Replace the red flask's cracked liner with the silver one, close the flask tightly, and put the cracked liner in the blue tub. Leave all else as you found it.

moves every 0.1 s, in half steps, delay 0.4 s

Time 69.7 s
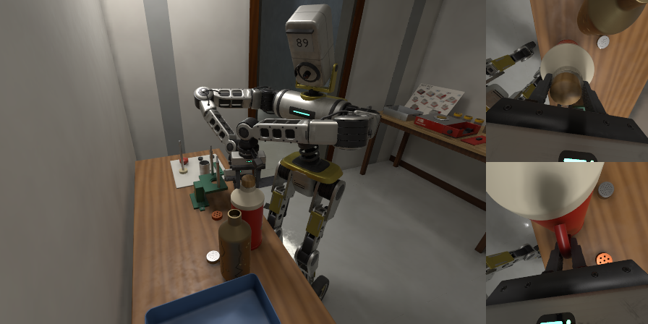C528 R497652449512587452403500475016e454568526 L502621428500600501400500502056e566556396

L497502496501550503500
L497502496501542503500
L499502497501536503500
R498502499500500500500 L499502497501532503500
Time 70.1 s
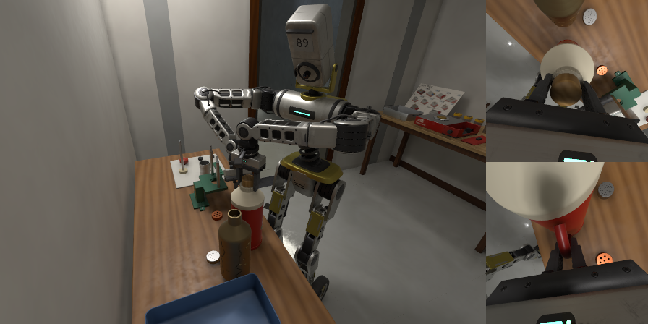C528 R497652449512587451403500476016e454568527 L503621428501600500422501562056e566559395

L499502497501528503500
L499502497501526503500
L499502497502522501500
L500502500502520501500
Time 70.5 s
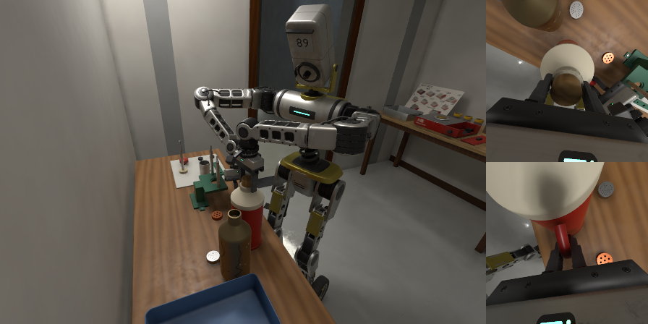C528 R497652449512587451403500476016e454568527 L503621428501600500445501583056e566560395

L500502500
L501502498500508500500
hold
hold
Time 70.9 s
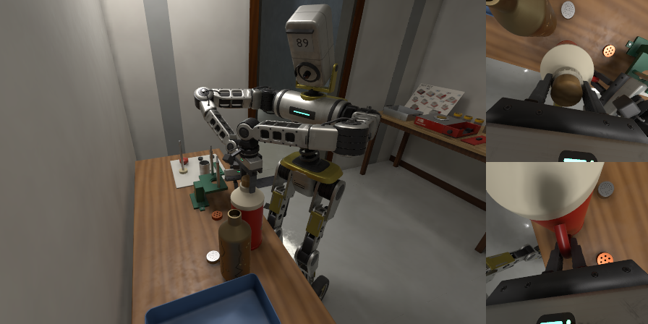C528 R497652449512587451403500477016e454568527 L502622428500600500459500591056e566561395

L501502498500512500500
L501502498500520500500
L501502498500522500500e499492502
L501502498500522500500
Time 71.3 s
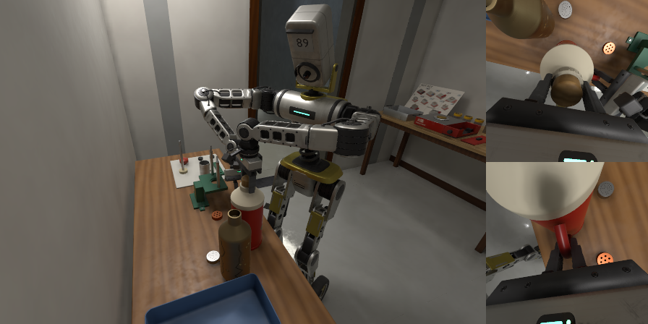C528 R497652449512587451403500477016e454568527 L502622428500600500463500593056e566561395

hold
hold
L500500500500506500500
hold
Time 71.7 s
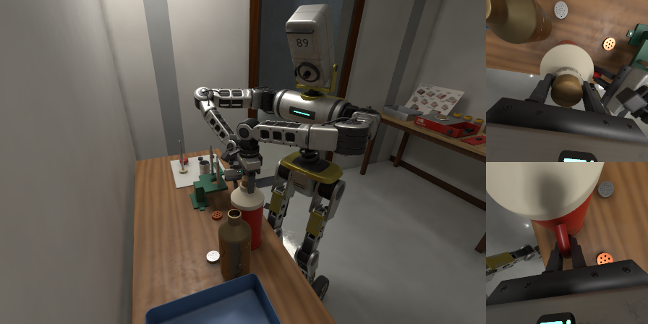C528 R497652449512587451403500476016e454568527 L502622428500600500473500596056e566560395

hold
L501500498500512500500
L501500498500520500500
L500502500500526500500
L500502500500526500500
L500502500500520500500
hold
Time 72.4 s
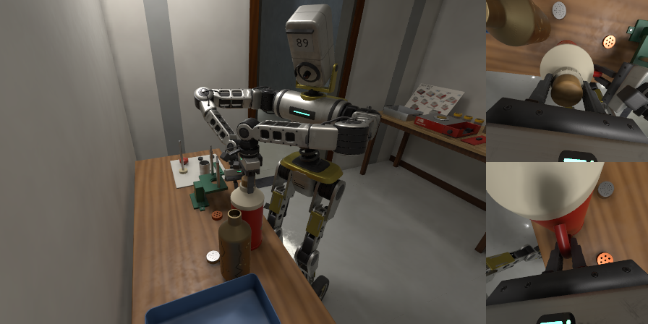C528 R497652449512587451403500477016e454568527 L502622428500600500477500597055e566560395

hold
hold
L500500500500508500529
hold
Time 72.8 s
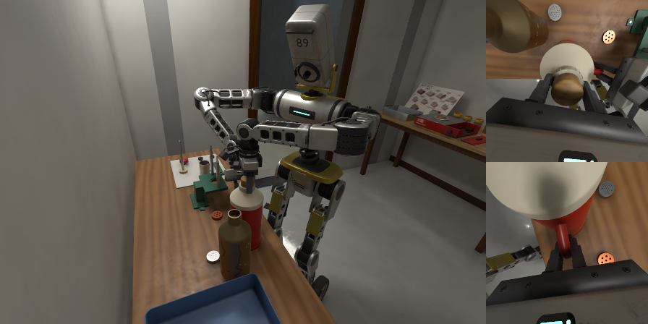C528 R497652449512586451403501477016e454569527 L502622428500600500487500599056e566560395

hold
hold
hold
hold
R497500501500500500530 L500484500
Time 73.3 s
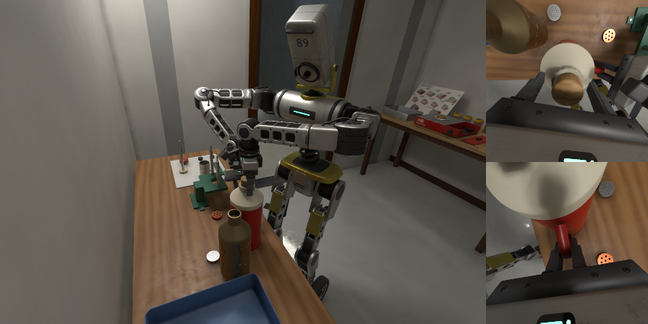C528 R497652449513586451403501476016e454568527 L502622427500600500490500599084e567560395

L500456500
R500500500 L498434499500496500500
L500428496500488500500
R499486506 L497434487501464498491
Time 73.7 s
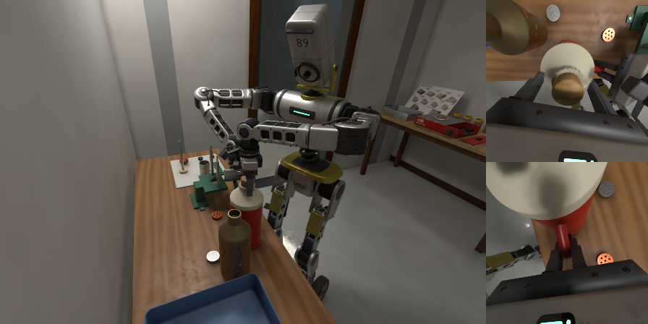C528 R497652449513586451403501476016e454568527 L502622428500600500491500600084e567560395

R495462520 L494446477501434498500
R492436525502508501506 L491458469500410500497
R493418523507520499500 L488470461500396500500
R496402513513536497511 L486482451501392498500e504480506
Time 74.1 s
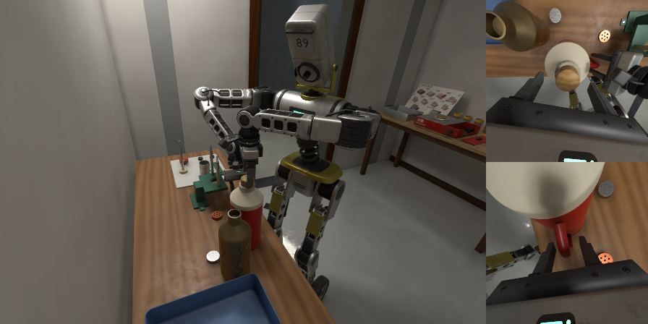C528 R496652449513586451403501476046e454568527 L502610427499600500487500599084e567555395

R497392501516552495500e517426493 L483494445501390498500
R499384493516564495511e523418476 L482498442500390500500
R500382491515568496500e529416468 L484500441500390500500
R503390486512570499510e536418458 L484502443500390500500
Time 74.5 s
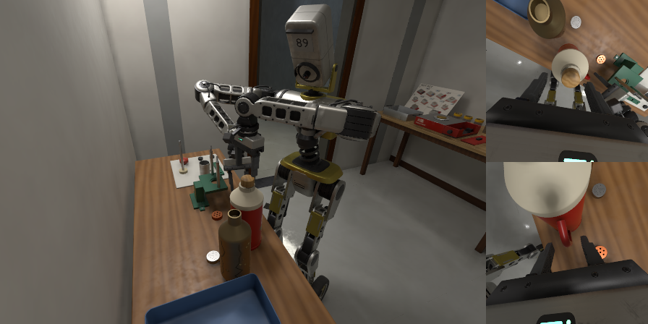C528 R495640454509587452402501482052e454560534 L500600421500600500433499574072e568550396

R506402474508570502500e543422443 L484506447498390499500
R514426453505568503500e554432417 L484514450498390499500
R525454430503568504500e565444390 L486520455500390500500
R533486416500568504500e575464374 L488530461500390500500
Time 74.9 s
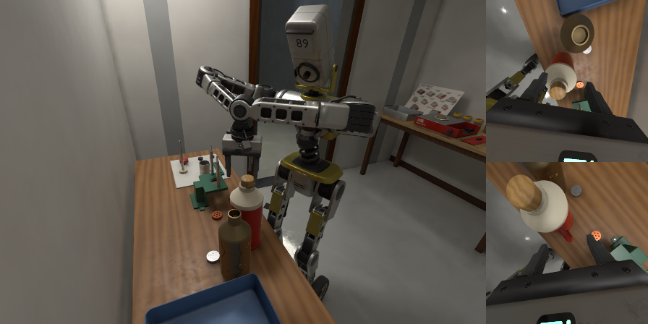C528 R495616453494592461403504526074e459544531 L497599409500600501400500502072e568547397

R533512414496566507500 L490536466500390500500
R528530429496556509500 L492542471500392500500
R518536453496542507500 L494548477500396500500
R508530475496524505500 L495546484500408500500
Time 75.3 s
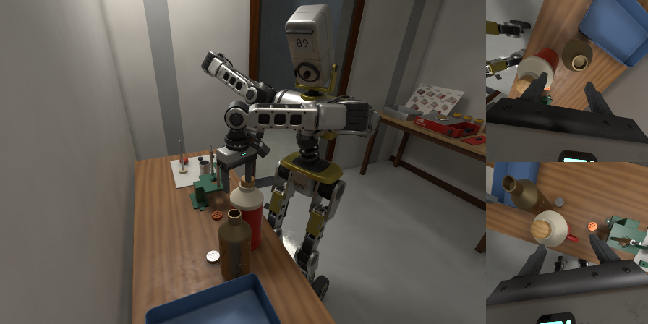C528 R497600444475593474428501570084e470530514 L493602398500600500430500429072e566548399

R500516491496510503500 L495536488500430500500
L496522494500456500500
hold
hold
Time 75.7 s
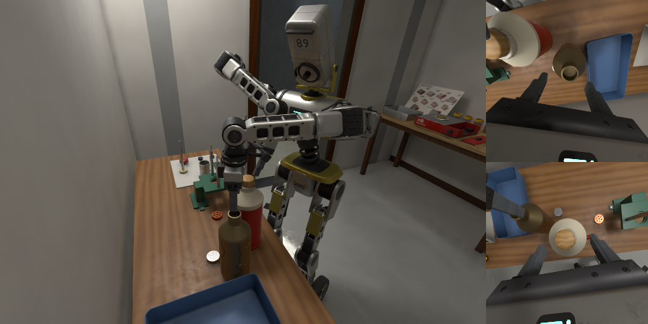C528 R503605429462591486463499593084e485529492 L492610392500600501501501400072e563552399

hold
R496518498 L502520501
R491536496 L503540504
R488548497 L503550504
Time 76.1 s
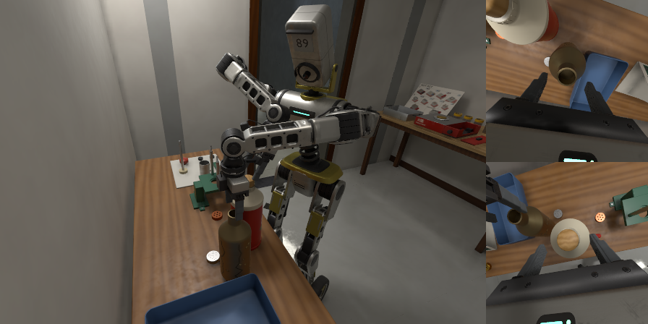C528 R503607428460590486467500594084e486530490 L491616390500600501537501407072e562554399

R486550497 L502542501500500500460
R490544497 L502524501500500500460
R492536498 L502508501500500500460
R494522499 L500500500500500500460
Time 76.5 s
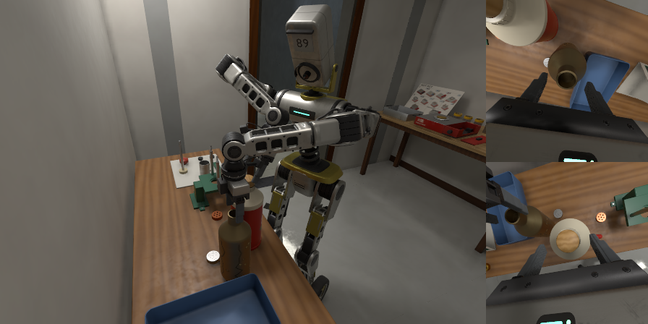C528 R503610428460591486467500594084e485532488 L491620390500600501536501407072e563556398

L500500500500500500490
R500500500 L500500500500500500490
R500498500500500500460 L500500500500500500490
R500498500500500500460
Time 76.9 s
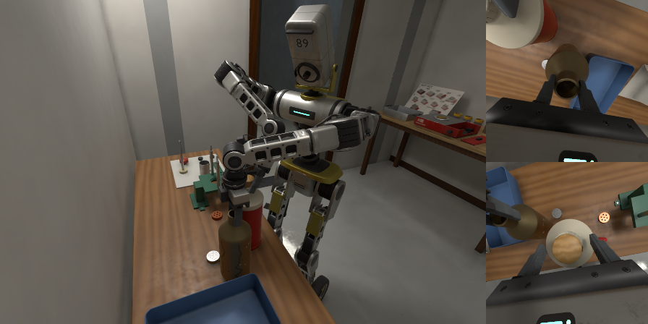C528 R500619427460590486467500594084e484536486 L492625391500600500536500407042e563558398

R500500500500500500460
hold
hold
R500500500500500500460
R500500500500500500490
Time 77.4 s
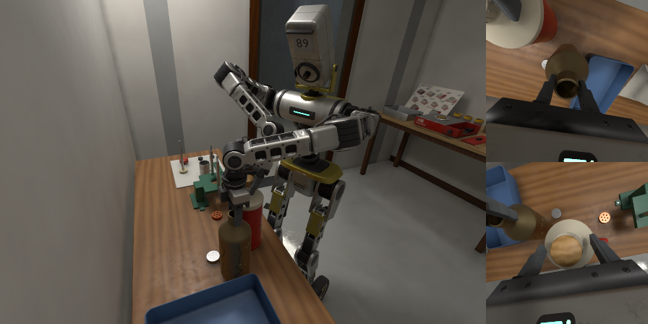C528 R500620427460591486467500594084e484537486 L492625391500600500536500407042e562558398

R500500500500500500490
R500500500500500500490
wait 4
R497480501 L500470500
R490462502 L499438497499500502500
R471450506 L496408494496500507500
R452450512e477476542 L499398488497500512500
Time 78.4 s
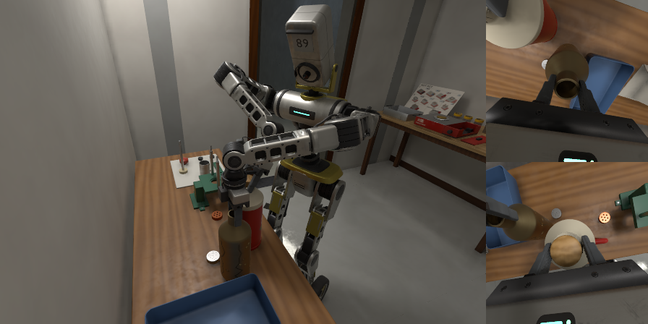C528 R500620427460591486467500594056e484537486 L492625391500600500536500407042e562558398

R429454517e470480552 L496392480495500515500
R417462519500498500500e464488556 L495392473494500517500
R409476522e461498557 L493402463493500519500
R406486523e463506553 L493416450492500521500
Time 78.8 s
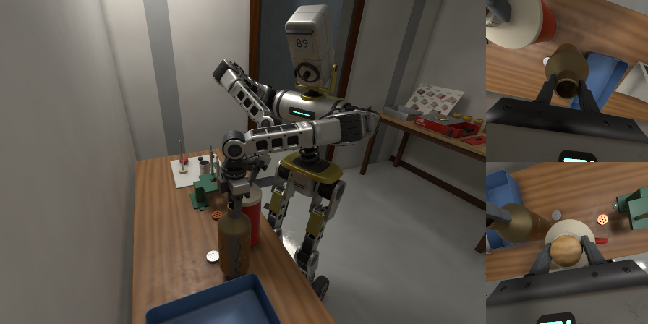C528 R497615427460591486467500594056e482535489 L491615390498600499536500407042e564553398

R404494522e465512549 L493440432490500520500
R404496522e468514547 L494458417490498520500
R404496522e471514546 L493478405492498521500
R406496523499498502500e474516543 L494496399492500521500
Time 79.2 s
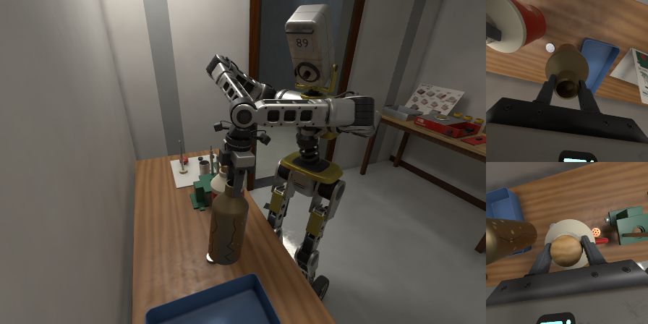C528 R480608431461591486466500594056e474532501 L490593384486599495536501407042e569544398

R404496522e476518540 L494518403492500521500
R406496523e479520534 L493536414490500520500
R406494523500500500500e483518530 L494556430490500520500
R405496525e485520526 L496568445491500518500
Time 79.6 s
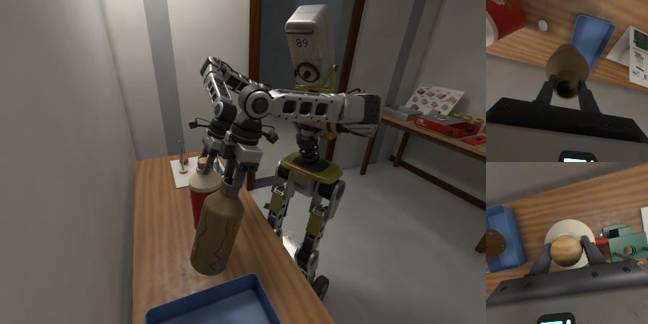C528 R459608436461591486466500594056e467535511 L488583367472595489537500407042e571543397

R406498523e486522520 L496566462494500517500
R407502521500498500500 L498550477496500513500
R409512522e481540511 L500526491
R414522520e483546507 L501506498
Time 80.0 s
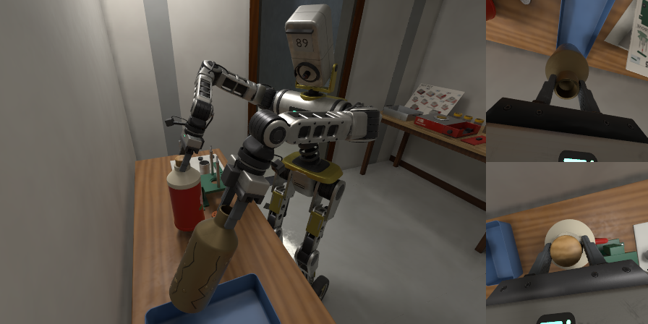C528 R439608441461591485465500594056e463540519 L487591349458589484536500407042e572551393

R429530518499500502500e488538501
R449528513e493528496 L499498502499500502500
R472524506e495520496
R489518504e498508495 L502496501
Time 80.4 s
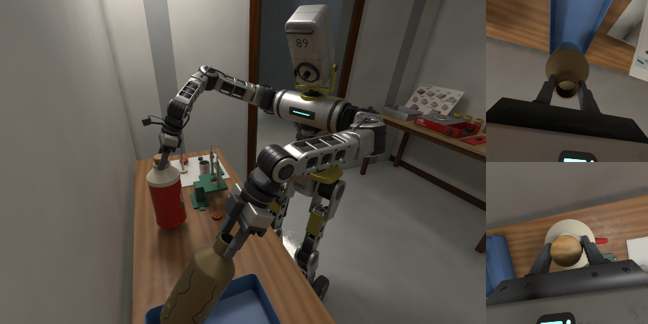C528 R419609446461591485464500593056e459546522 L486602343451585481536500407042e576558390

R499518502
R500516500
R502510501
hold
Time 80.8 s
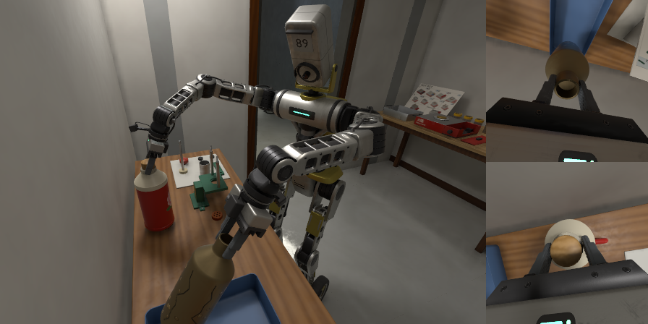C528 R406617449461591485464500593056e457553522 L486602343451585481536500407042e575558390

hold
hold
R499502502500500500528 L504524500496500509500
L508552502493500514500
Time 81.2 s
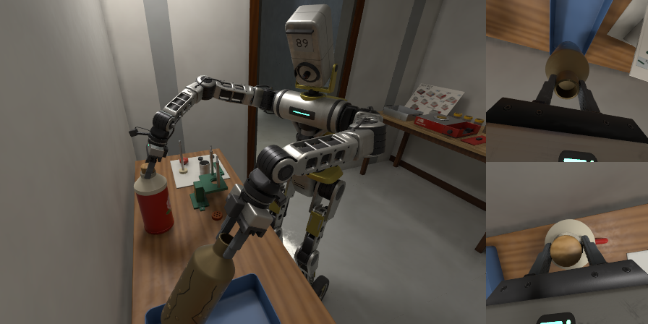C528 R406620449461591485464500593056e457555521 L486602343451585481536500407042e575558390

L513572504494500517500
R503498499 L513578506496500518500e545528480
R505480503 L513582506494500517500
R511456505 L515580505494500517500
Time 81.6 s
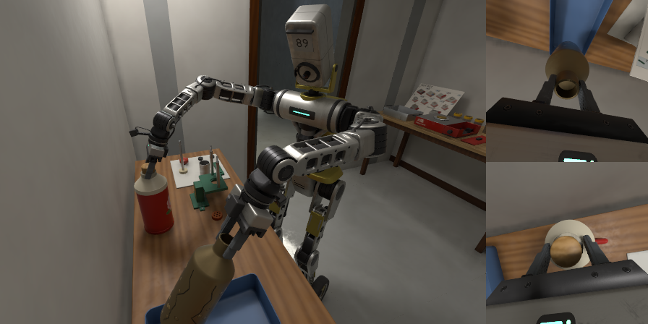C528 R406620449460590484464500593077e457555521 L486604343449584480536499407042e577559389

R516438508 L521574508497500512500
R522432506 L526568511
R534438508 L528562511501500498500
R546450511 L533566514504500491500
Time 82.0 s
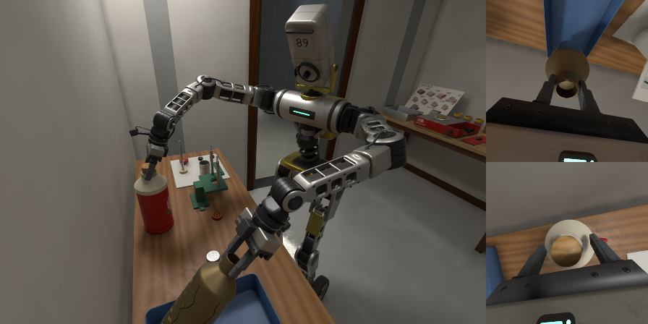C528 R406619449461591485464500593084e457554522 L489621344439576476536500407042e587565385

R557456515 L538580514507498481490
R563460513 L535584515506498478490
R554468513 L530576512507500481490
R540478509 L528576511507500481500
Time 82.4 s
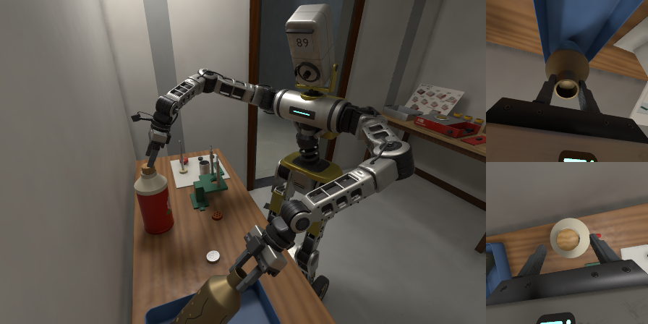C528 R411606450460590484463500593084e458548526 L493634345434571475536500407040e593571383

R521488503 L521570508505500485500
L513562506503500488500
L511556505505500489490
L507554504505500489490
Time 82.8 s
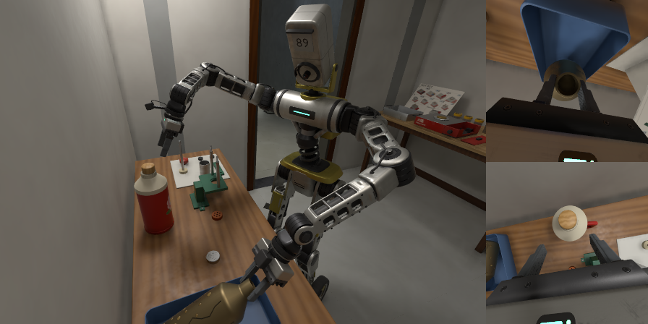C528 R423597453460590484464500593084e460542532 L500649348441577477536501407042e593575383

L504542502503500490490
L501536503502500492490
L502532501502500492500
L502530501504500493500
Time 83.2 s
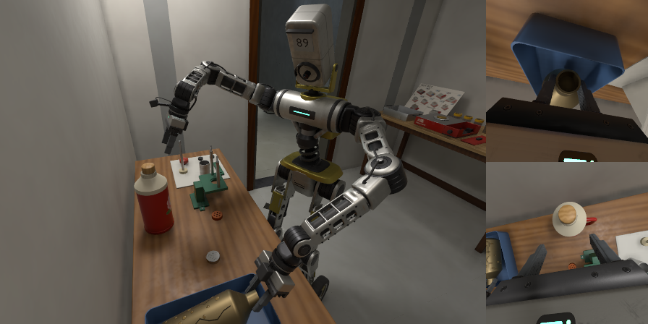C528 R426595454460591485464500593084e460541533 L503663349447583480537500407042e590582384

L500518500
L502510501
hold
hold
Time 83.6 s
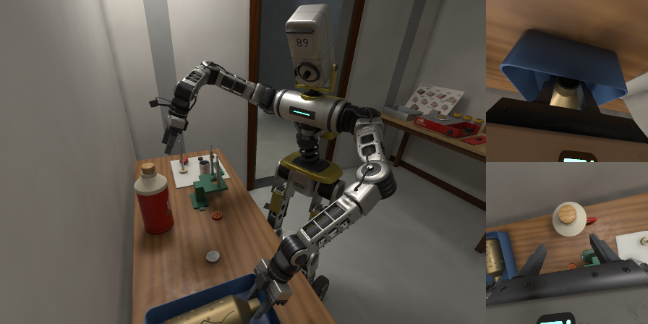C528 R426596454461591485464500593084e460541533 L504671350452585481537500407042e587587386

hold
hold
hold
hold
R497502496
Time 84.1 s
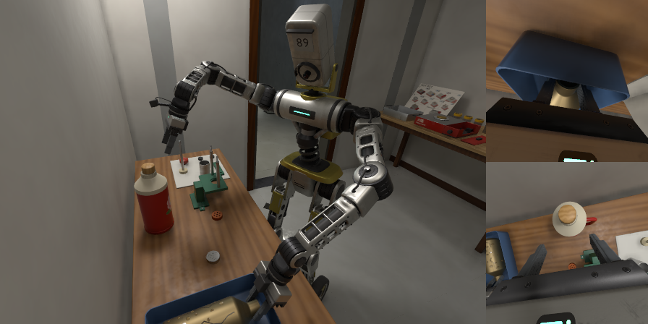C528 R426596454460591484464500593084e460541533 L504672350452586482536500407041e586589387

hold
hold
hold
L500502500500500500500
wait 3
L500500500
hold
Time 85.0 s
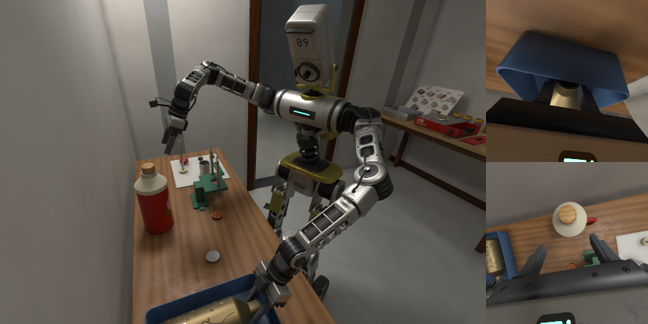C528 R426596454461591485464500593084e460542533 L504672350452586482537500407041e586589387

hold
hold
L500500500500500500523
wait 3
L502496501
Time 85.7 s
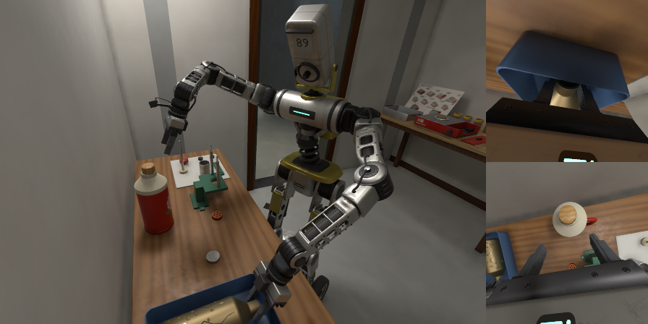C528 R426596454461591485464500593084e460541533 L504672350452586482537501407041e586588387

L507478504499500497500
L513458504
L517436506501500498500
L522422509
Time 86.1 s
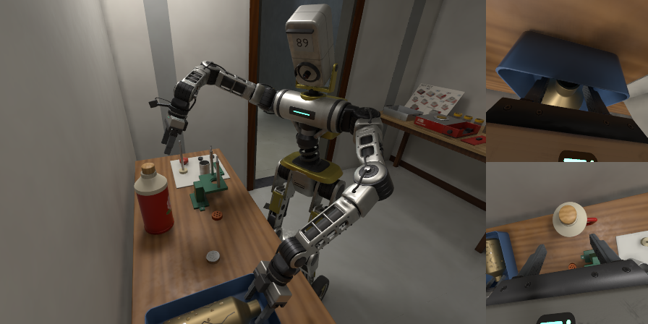C528 R426596454461591485464500593084e460541533 L504672350452586482537501407064e586588387

L527414513
L532414520
L540414528
L544412533
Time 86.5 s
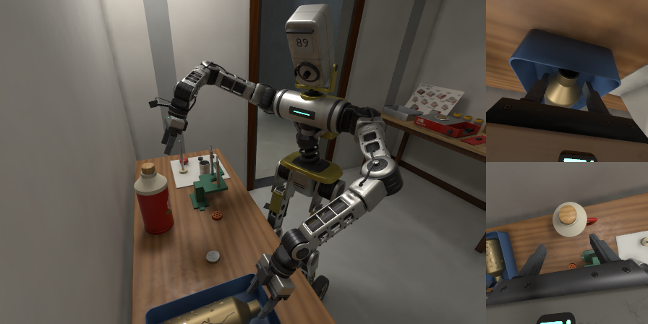C528 R426596454461591485464500593084e460541533 L506664351453586481537500407064e590581384

L543416535e567450504
L540422531e559460507
L531440524e546474507
L522460515e530482506
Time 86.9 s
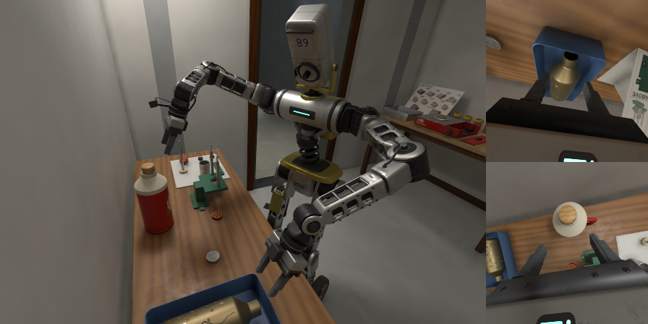C528 R426596454461591485464500593084e460541533 L513646355453586481537500407064e603569382

L510482507e516492503
R500500500
L500500500
hold
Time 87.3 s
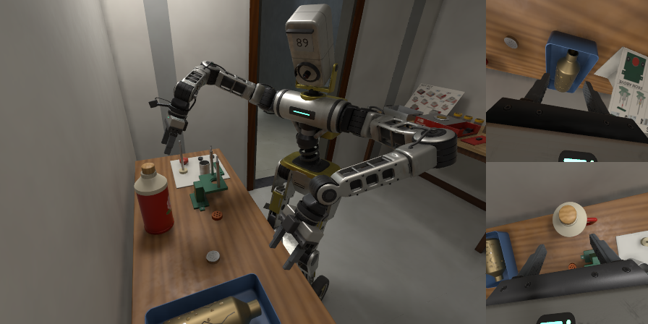C528 R426596454461591485464500593084e460541533 L522630361453586481537500407064e615561383

hold
hold
hold
hold
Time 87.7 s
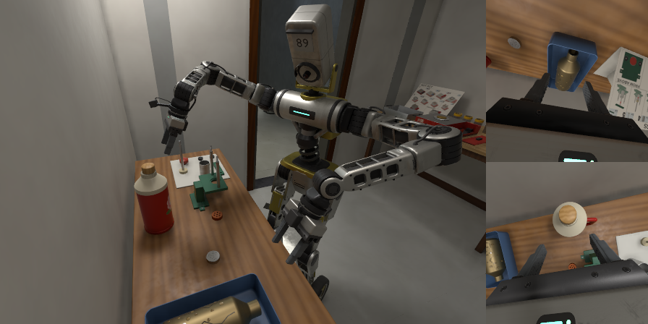C528 R426596454461591485464500593084e460542533 L523627362453587482537500407064e617560383

hold
hold
hold
hold
